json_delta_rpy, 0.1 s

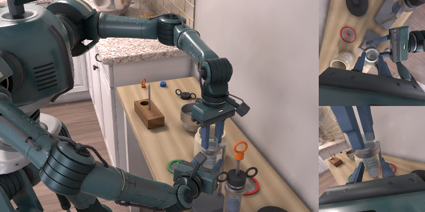R 543 54 164, 17 97 -14, 98 -18 0, 46. L 543 52 233, 1 -1 -100, -60 -80 0, 35. Base. Camera 688 -806 847, -28 82 -51, 95 32 0

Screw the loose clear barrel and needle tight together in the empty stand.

{"left": {"grip": 0.45}}
